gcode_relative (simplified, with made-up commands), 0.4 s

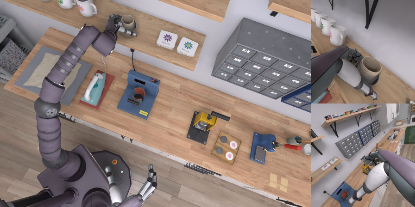R 351 -115 694, 53 63 -57, 77 -63 1, 114, tips 15 -24 137, 21 109 141, 4 109 141, -13 110 136, -28 111 118. L 754 445 552, 82 1 -57, 0 -100 -1, 112, tips 15 22 138, 21 -105 141, 4 -106 141, -12 -106 136, -28 -108 119. Camera 380 -126 1302, 28 20 -94, 76 -64 9

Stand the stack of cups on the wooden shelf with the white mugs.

T2 G91 G1 X-28.5 Y-0.2 Z7.6 A0.0 B0.0 C0.0 S111.8
T2 M100 (little) -0.2 0.3 0.9
